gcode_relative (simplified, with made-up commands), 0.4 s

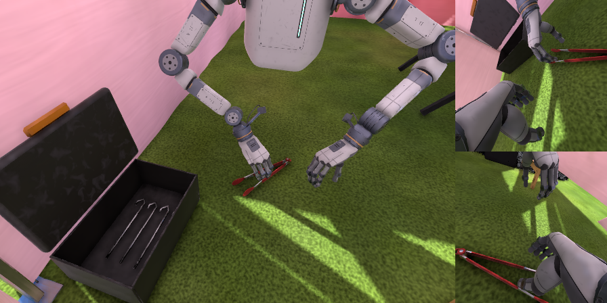R 226 6 86, -18 16 -97, 68 74 0, 57, tips 15 11 125, 21 82 126, 4 84 126, -12 81 122, -29 87 110. L 298 208 158, 25 8 -97, -35 94 -1, 57, tips 15 -10 124, 21 -83 125, 4 -83 126, -12 -83 122, -28 -85 109. Camera 905 53 760, -72 -19 -67, -26 96 1

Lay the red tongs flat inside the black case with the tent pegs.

T1 G91 G1 X-0.8 Y-0.8 Z-7.7 A0.1 B0.3 C1.0 S66.3
T1 M100 (index) -0.2 3.1 -0.3
T1 M100 (ring) 0.0 3.4 0.2
T1 M100 (little) 0.3 1.9 -0.2
T2 G91 G1 X0.0 Y0.0 Z0.0 A0.0 B0.0 C0.0 S57.3
